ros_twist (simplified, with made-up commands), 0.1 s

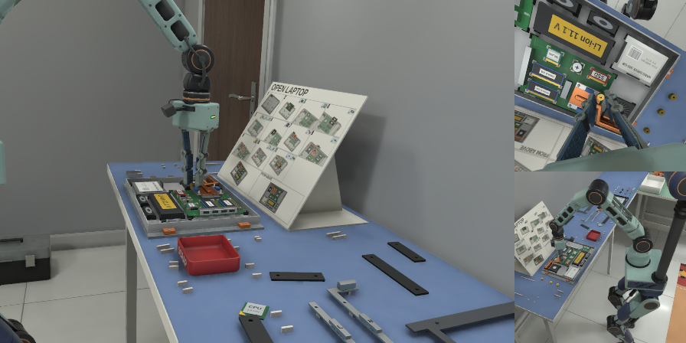R 519 -71 44, 1 1 -100, -38 92 0, 20. Base. Camera -89 -987 329, 65 73 -23, 76 -65 7

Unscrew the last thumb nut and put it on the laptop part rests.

twist: {linear: {x: 0.002, y: -0.002, z: -0.008}, angular: {x: 0.02, y: 0.00, z: -1.44}}
gripper: {position: 0.020}
cmd_vel: {linear: {x: 0.000, y: 0.000}, angular: {z: 0.00}}
